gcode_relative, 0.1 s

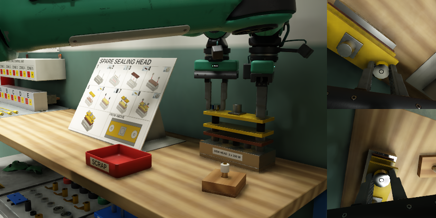R 739 -155 140, -1 0 -100, -78 -62 1, 29. L 709 -23 140, 1 1 -100, -64 77 0, 27. Base. Camera 131 -698 278, 51 84 -17, 85 -52 -1

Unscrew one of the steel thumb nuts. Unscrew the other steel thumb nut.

T1 G91 G1 X0.0 Y0.0 Z0.0 A0.0 B0.0 C-9.4 S43.8
T2 G91 G1 X-0.4 Y-0.1 Z0.5 A0.1 B0.2 C-9.4 S41.9
